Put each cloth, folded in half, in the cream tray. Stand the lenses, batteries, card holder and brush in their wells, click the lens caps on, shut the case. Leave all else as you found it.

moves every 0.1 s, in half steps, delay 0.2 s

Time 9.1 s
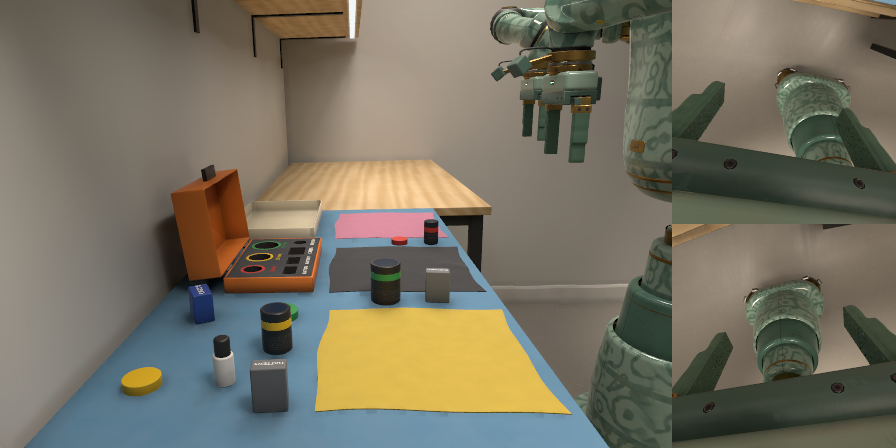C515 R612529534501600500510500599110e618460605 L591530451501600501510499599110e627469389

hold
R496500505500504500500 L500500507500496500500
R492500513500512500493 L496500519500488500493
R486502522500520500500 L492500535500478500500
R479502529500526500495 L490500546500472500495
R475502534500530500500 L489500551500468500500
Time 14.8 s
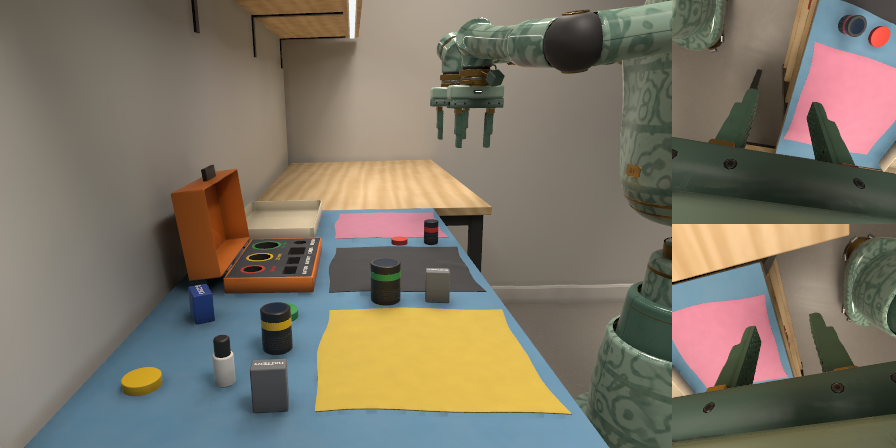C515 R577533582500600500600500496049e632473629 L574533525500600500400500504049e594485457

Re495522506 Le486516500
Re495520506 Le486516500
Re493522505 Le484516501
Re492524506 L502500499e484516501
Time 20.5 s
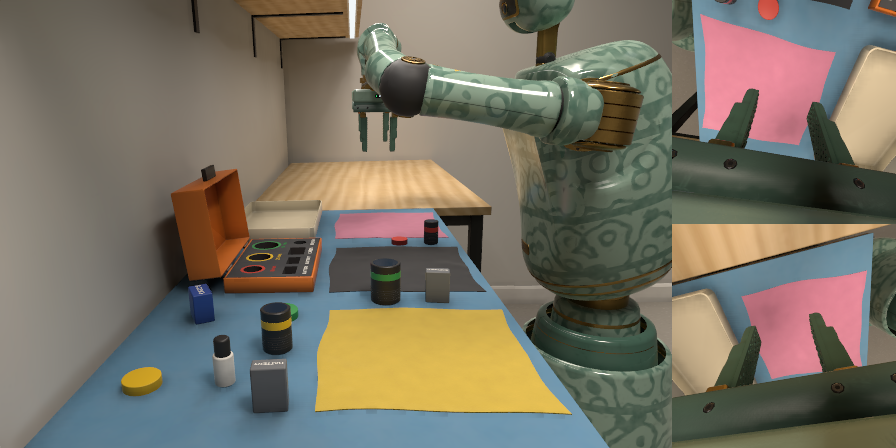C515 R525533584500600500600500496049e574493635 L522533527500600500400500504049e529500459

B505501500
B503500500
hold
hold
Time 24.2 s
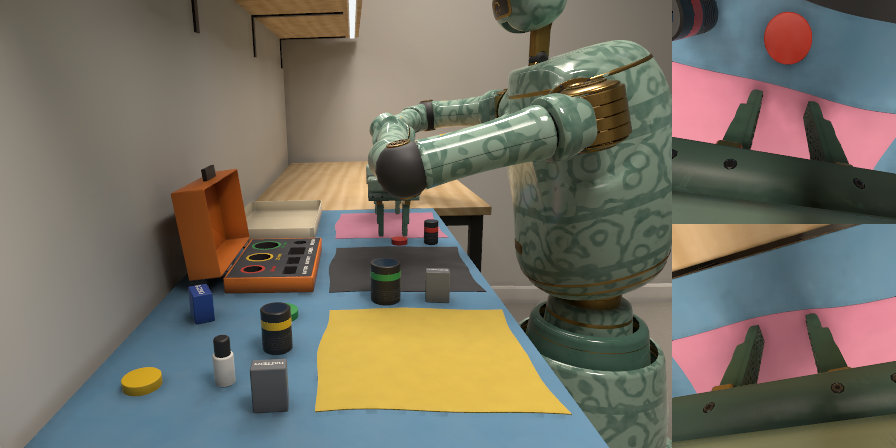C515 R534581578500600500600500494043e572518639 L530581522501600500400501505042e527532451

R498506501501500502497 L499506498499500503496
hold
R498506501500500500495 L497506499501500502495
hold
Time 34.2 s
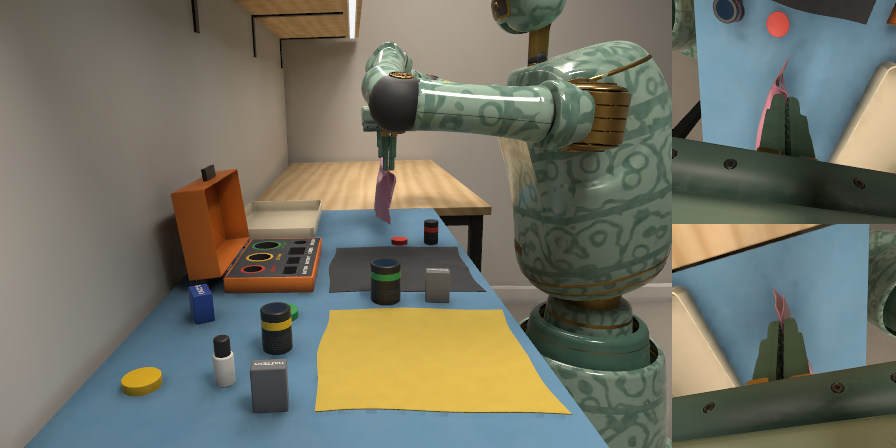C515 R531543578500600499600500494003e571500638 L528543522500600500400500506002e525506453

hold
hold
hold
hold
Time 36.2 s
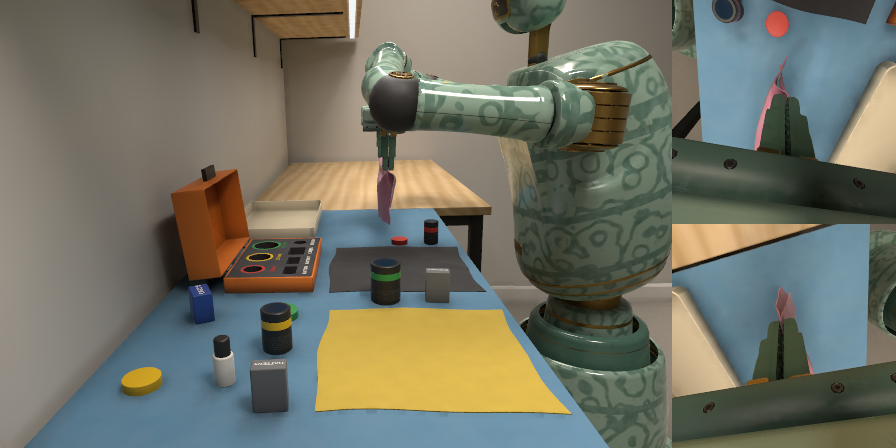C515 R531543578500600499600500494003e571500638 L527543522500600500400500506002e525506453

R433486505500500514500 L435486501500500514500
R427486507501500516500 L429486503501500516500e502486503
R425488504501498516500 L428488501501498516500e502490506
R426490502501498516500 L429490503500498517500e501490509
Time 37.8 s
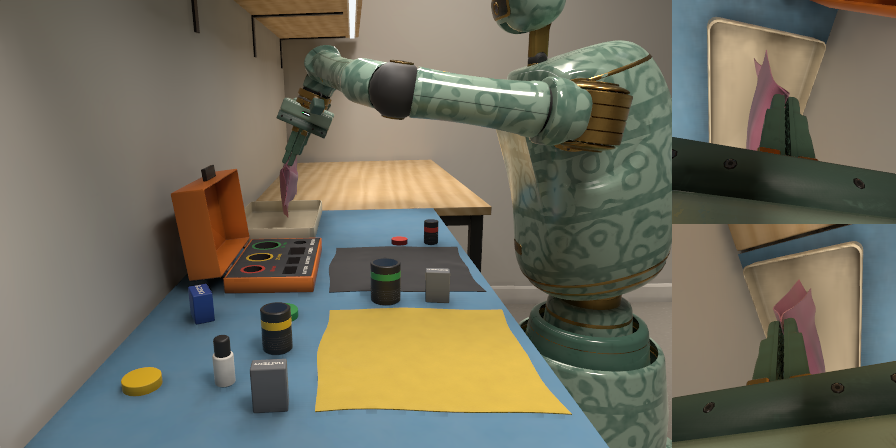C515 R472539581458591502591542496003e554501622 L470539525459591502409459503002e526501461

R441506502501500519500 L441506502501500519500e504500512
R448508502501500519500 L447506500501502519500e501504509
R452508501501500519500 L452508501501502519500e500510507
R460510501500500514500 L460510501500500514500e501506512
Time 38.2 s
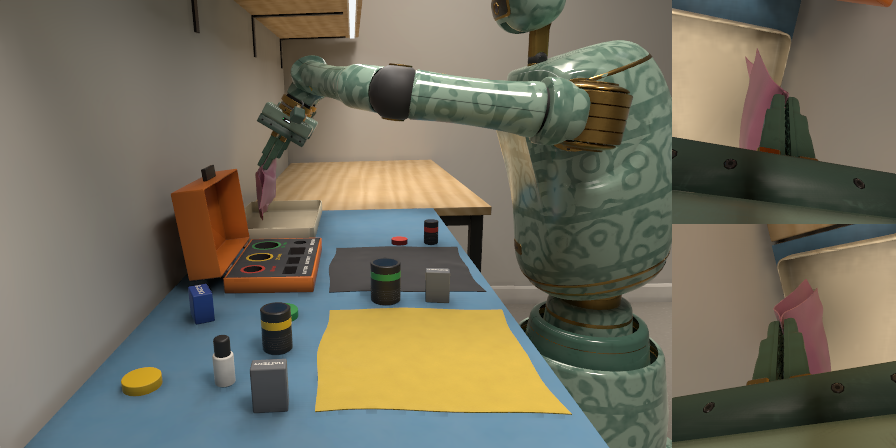C515 R459541581447585502585553496003e550505617 L457541525447585502415447503002e526502465

R467510501502500510500 L465510502501500509500
R470514502503500508500 L470508502501500509500
R472514502500500507500 L471510501
R476516500500500507500 L474512501500500507500
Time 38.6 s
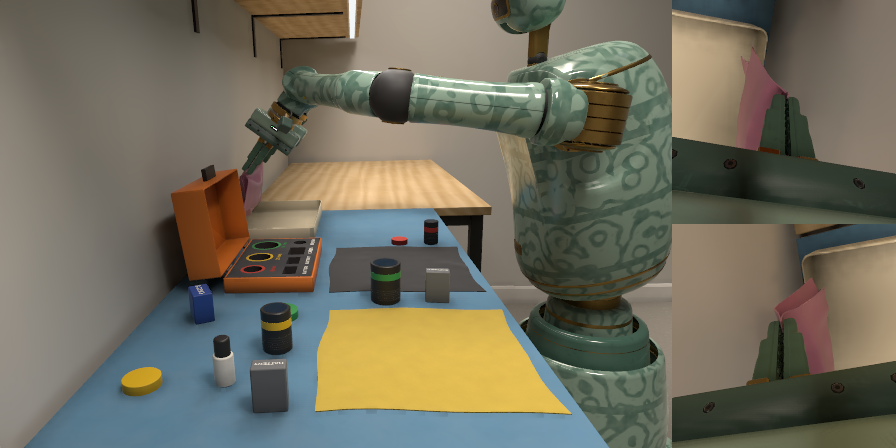C515 R451543582440580502580560497003e548508614 L449543526440580502420440503002e526503468

R481516501500500507500 L480514502500500507500
R486512500 L486510500
R493508500 L493506500501500504500
R497504499501500502500
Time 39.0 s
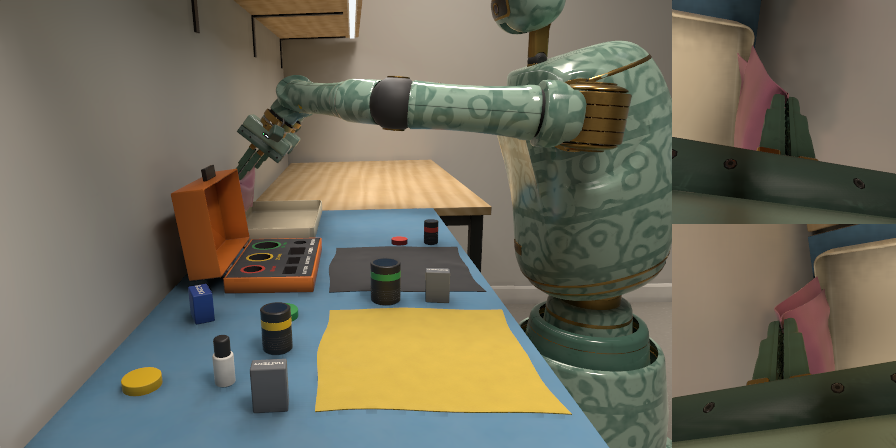C515 R445547582436577502577564497003e546511611 L443546526437577502423437503002e526507471

hold
hold
R503498501
hold
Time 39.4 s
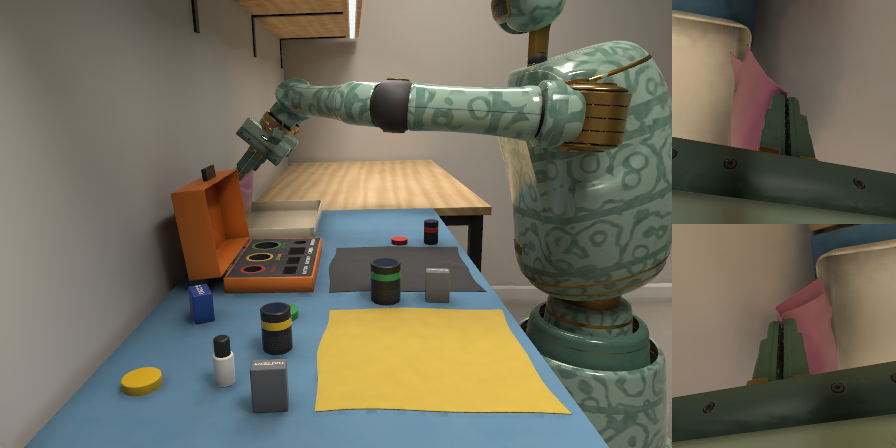C515 R445548582436577502577564497003e546512610 L443547526436577502424436503002e526508471

hold
hold
L502496499
hold
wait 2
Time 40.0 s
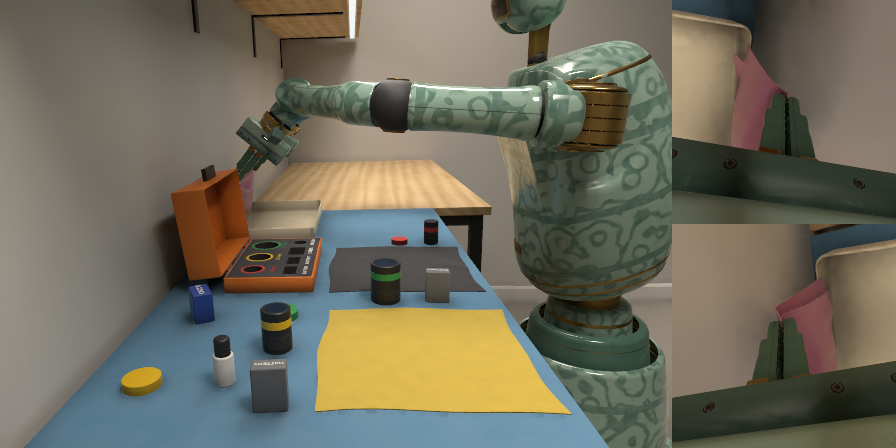C515 R445548582436577502577564497003e546512610 L443547526436577502424436503002e526507471

hold
R506506501 L503504498
R510514500 L506510498
R516522499 L512518499
R520526498 L514522500
R523528498 L516524499e498498487
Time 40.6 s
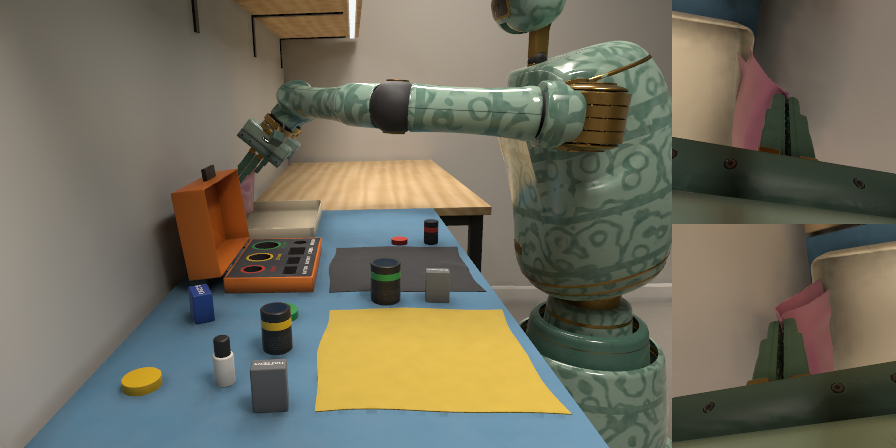C515 R446550582436577502577564497003e546513611 L443548526436576503424436503002e526508470

R524524500 L518524497
R527522501 L522522497501500497500
R530522498501500497500 L525524497499500496500
R532520500499500496500 L526524499
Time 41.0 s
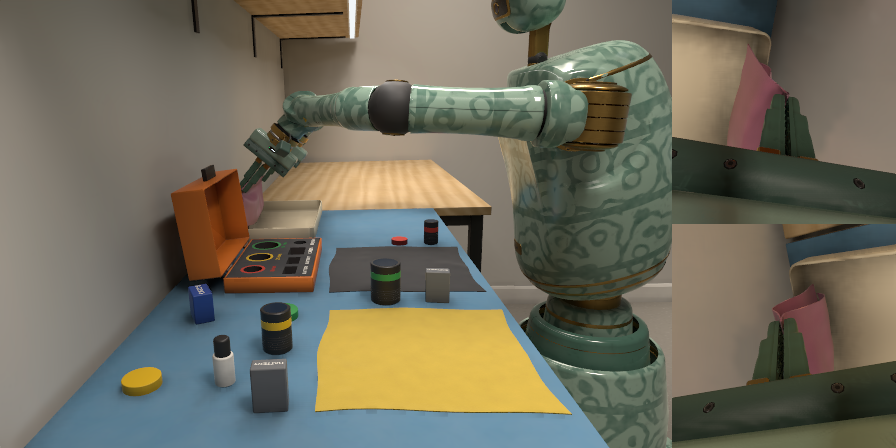C515 R451556582436577502577564497003e549516616 L447554526436576502424436503002e526508467

R533518499 L528526498501500497500
R533518499501502497500 L530526498499500496500
R532520497499500496500 L529524497499500496500
R529522499499500496500 L528522498
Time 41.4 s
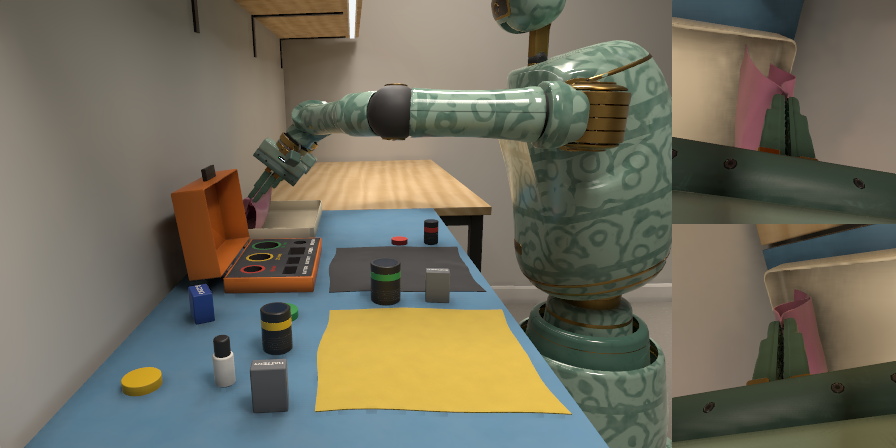C515 R458561581437578502578563497003e552518620 L452559526438578503422437503002e525510464

R529524499 L528522498501500497500
R529524499501500497500 L528522498499500496500
R529524499499500496500 L528522498
R529524499 L528524498499500498500e500500493
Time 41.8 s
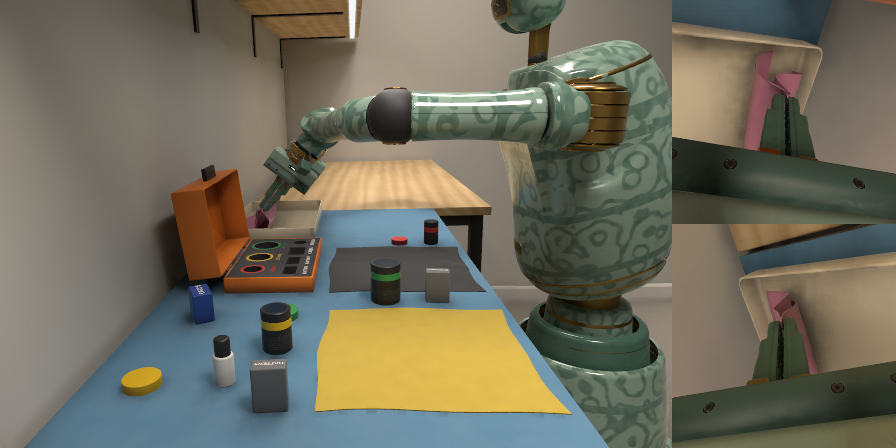C515 R464566581439579502579561497003e554520623 L458564525439580503421439503002e525512461

R527524501501500497500 L528524498499500496500e499494496
R526522499501500497500 L528524498e499496496
R524522500501500497500 L525526497
R524522500501500497500 L525526497499500498500
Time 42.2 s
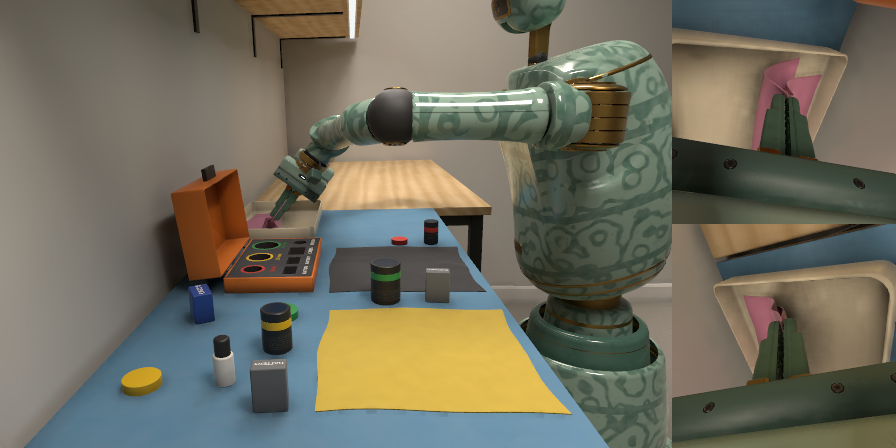C515 R470571581441581502581559497003e557522626 L464570525441581502419441503002e525512459

R525520497 L527524496
R522512500 L522516497
R517506500 L518510497
R510502500 L510506500
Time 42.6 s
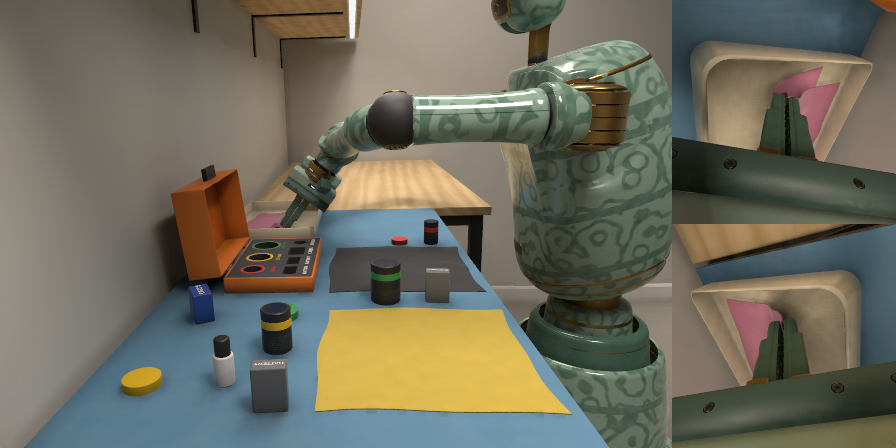C515 R475576581442582502582558497003e559524628 L469575525442581502419442504002e524513458

hold
hold
L502498499
hold
hold
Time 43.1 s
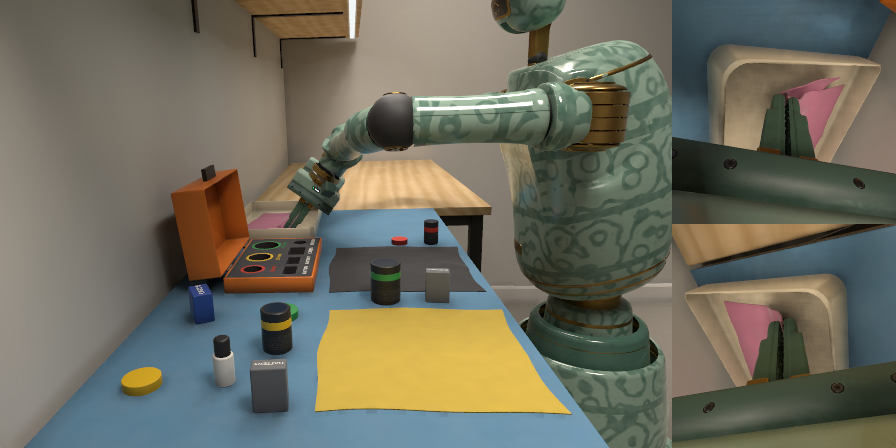C515 R476576581442582502582558497003e560524629 L471576525442582502419442504002e524514457

R503498501500500500515 L502498499502500499516
R504498499 L504496499
R504498499
hold
hold
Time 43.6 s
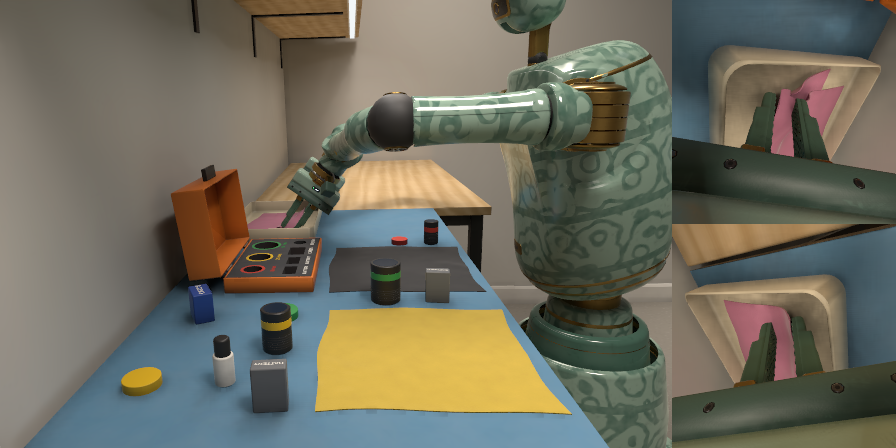C515 R476576581442582502582558497018e560524629 L471576525443582503418443503018e524514457

R502498499
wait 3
R504496499 L504496499
R509490499500500500503 L509492499500500500503
R514480500 L513482498
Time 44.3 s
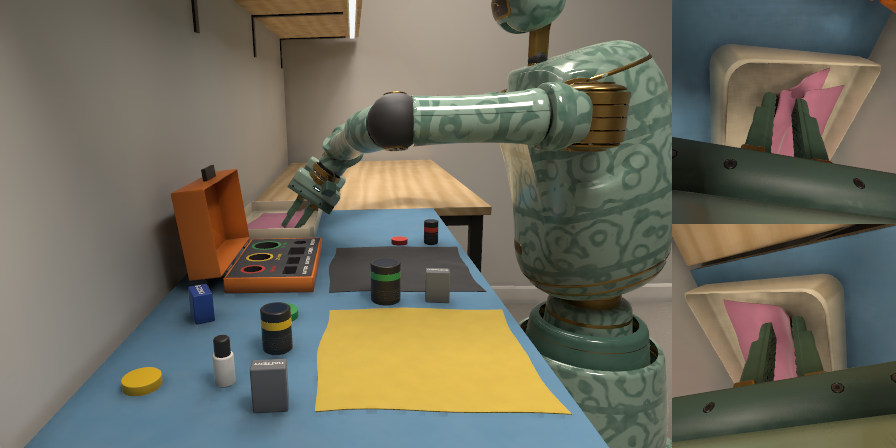C515 R477576581442582502582558497018e560524629 L471576525443582503418443503018e524514457

R517472500500500500503 L516472499500498500503
R519464499501500497500 L520462498499498498500
R520456498501500494503 L522456497498500494503
R523444498499500491500 L525444497499500491500
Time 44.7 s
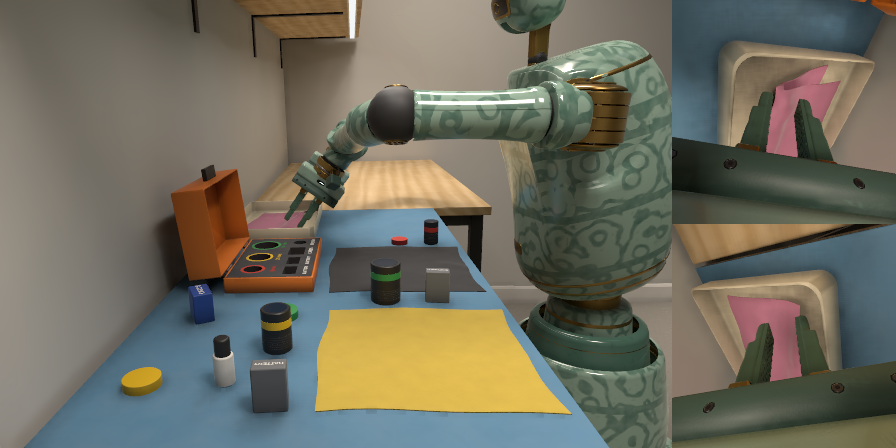C515 R480572581442582502582558497023e562522631 L474572525443582502418443503023e524511456

R523434498499500488500 L528436498499500488500
R520440498500500490500 L523442498499500491500
R515456497500500493500 L516456499498500494500
R507476500 L509476499
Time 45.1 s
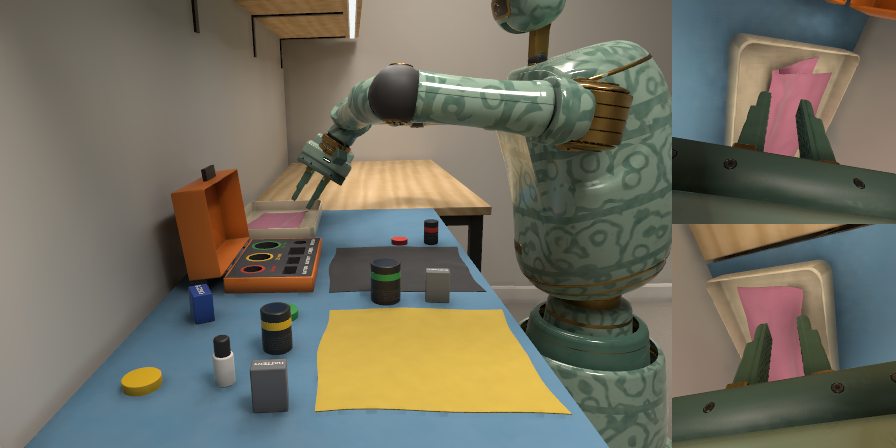C515 R484560580448585502585552497026e562515632 L479559524448585502415448503026e525503454

hold
hold
hold
R502498499
R502496499 L501496502
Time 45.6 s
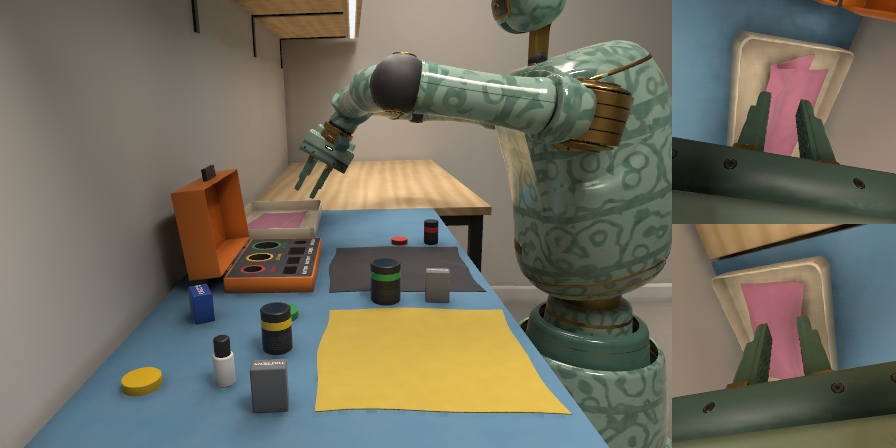C515 R485556580450587502586550497026e562512632 L481555524450586502414450504026e526499454

Re497508502 Le496506498
Re495512503 L502496499e494510495
R500498500e493514505 Le492510496
Re492514506 Le492508496
Re490520507 Le491514497
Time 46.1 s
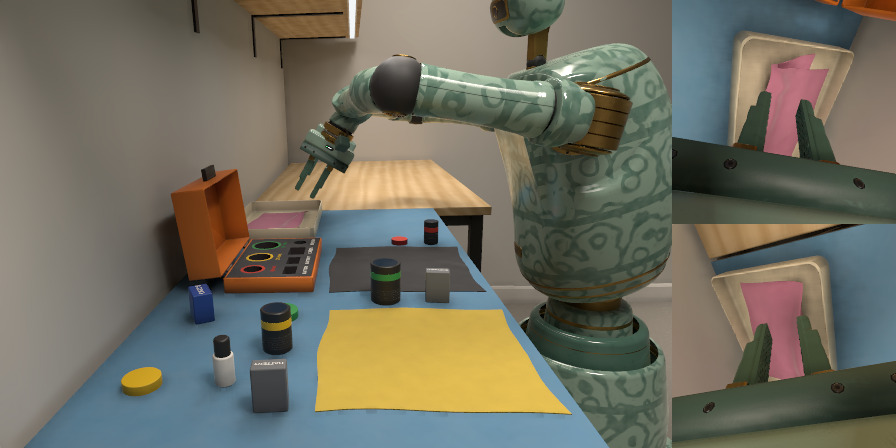C515 R486556580450587502587550497026e562513633 L481555524450587502414450504026e525500454

Re490520507 Le489514495
Re489520505 Le489514498
Re489522505 Le489516498
R503498501e489520505 L502498499e489514498
